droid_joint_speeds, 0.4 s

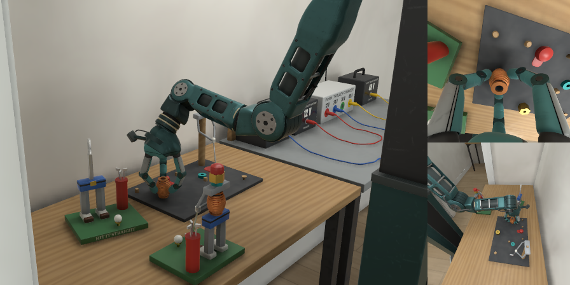R joints -2 16 83 38 -86 108, 490 80 43, 0 0 -100, -26 -97 0, 34, tips 0 -24 152, 23 13 152, -22 13 152. Torso joints 753. Camera -384 936 606, 60 -72 -34, -77 -64 2

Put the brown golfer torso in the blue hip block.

[0.00, 0.01, 0.14, 0.00, -0.12, 0.09, 0.87, 0.000, 0.002, -0.003, -0.004, -0.002, -0.002, 0.002, -0.003, 0.000, 0.000]
